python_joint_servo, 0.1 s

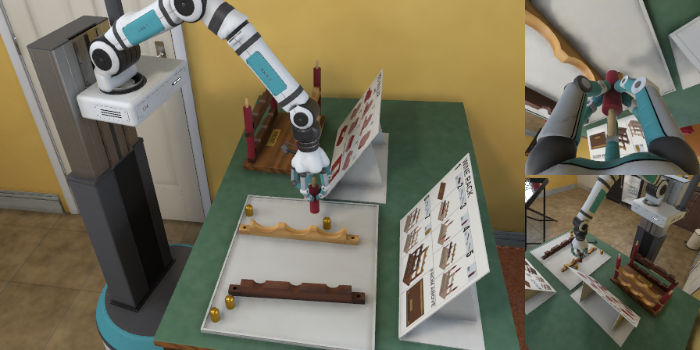R joints 2 53 86 -8 34 -7, 692 -41 127, 12 -8 -99, 98 19 10, 22, tips 0 -19 146, 18 -6 146, 11 15 147, -11 16 146, -18 -6 146. Torso joints 862. Base. Camera 1048 -1117 1043, -35 72 -60, 92 38 -7
arm.servo_j([0.038, 0.932, 1.500, -0.132, 0.589, -0.117])
arm.gripper.move(0.022)
arm.move_thumb(0.000, -0.019, 0.146)
arm.move_index(0.018, -0.006, 0.146)
arm.move_middle(0.011, 0.015, 0.147)
arm.move_ring(-0.011, 0.016, 0.146)
arm.move_little(-0.018, -0.006, 0.146)
torso.move(0.862)
base.move(0.000, 0.000, 0.000)

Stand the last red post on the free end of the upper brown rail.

arm.servo_j([0.025, 0.821, 1.547, -0.122, 0.657, -0.118])
arm.gripper.move(0.007)
arm.move_thumb(0.000, -0.003, 0.136)
arm.move_index(-0.003, 0.001, 0.132)
arm.move_middle(-0.004, -0.004, 0.132)
arm.move_ring(0.003, -0.003, 0.132)
arm.move_little(0.004, 0.001, 0.132)
